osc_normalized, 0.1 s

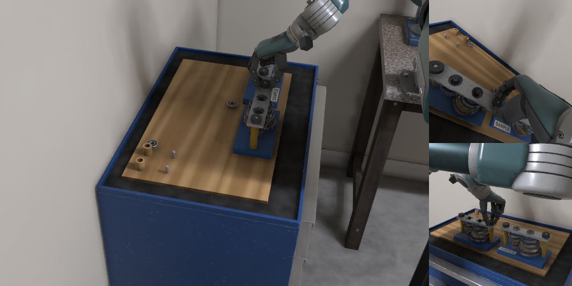R 419 -203 123, 2 -1 -100, 100 -6 2, 22, tips 16 29 124, 24 66 126, 6 65 126, -10 43 56, -22 42 51. Base. Camera 333 950 831, 14 -77 -62, -98 -21 3

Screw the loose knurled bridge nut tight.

[0.002, 0.003, -0.003, -0.013, 0.005, 0.243, 0.48, 0.003, -0.009, 0.001, 0.002, 0.007, 0.002, 0.000, 0.010, -0.003, 0.000, 0.000, 0.000, 0.000, 0.000, 0.000, 0.000, 0.000, 0.000]
